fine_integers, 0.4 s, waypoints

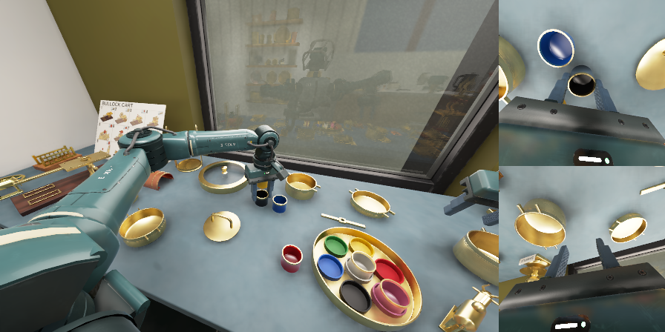R 569 -257 136, 41 1 -91, -2 100 0, 52. L 516 218 35, -1 1 -100, -74 67 2, 46. Base. Camera 108 43 415, 75 41 -51, 48 -88 0
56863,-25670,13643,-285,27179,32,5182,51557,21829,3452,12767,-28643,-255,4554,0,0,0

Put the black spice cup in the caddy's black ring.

56865,-25671,13641,-284,27180,33,5182,51557,21615,6211,12644,-28700,-254,3554,-4,4,1
